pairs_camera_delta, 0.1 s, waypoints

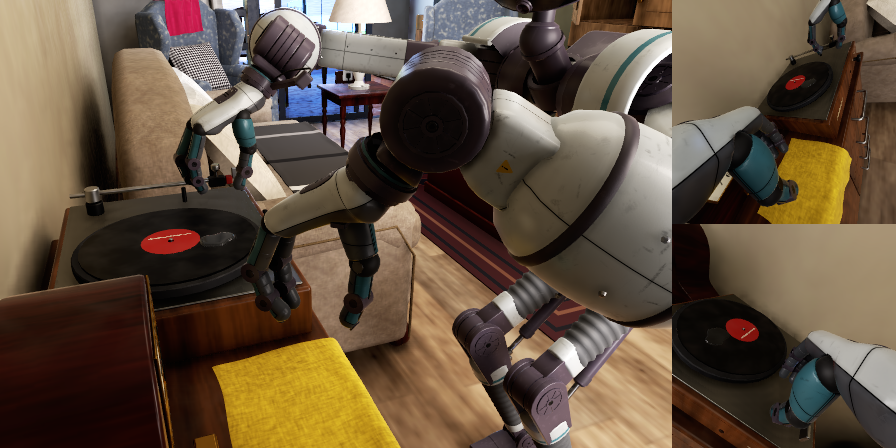R -202 -75 931, -8 93 37, -90 9 -43, 45, tips 21 24 154, 30 90 155, 6 90 155. L -20 85 568, 0 91 41, 93 16 -34, 50, tips 22 -22 153, 30 -93 155, 6 -93 154. Camera 1268, 0 -91 -41

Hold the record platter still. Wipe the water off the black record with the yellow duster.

R: position x=+0 y=-2 z=+0 rotation rx=-0.1 ry=+0.0 rz=+0.1 grip=-6 thumb thumb_x=+0 thumb_y=+1 thumb_z=+0 index index_x=+0 index_y=-1 index_z=+0 middle middle_x=+0 middle_y=-2 middle_z=+0 | L: position x=-10 y=+36 z=+17 rotation rx=+0.0 ry=+0.4 rz=+0.5 grip=-9 thumb thumb_x=+0 thumb_y=-8 thumb_z=-1 index index_x=+0 index_y=+7 index_z=-1 middle middle_x=+0 middle_y=+4 middle_z=-1
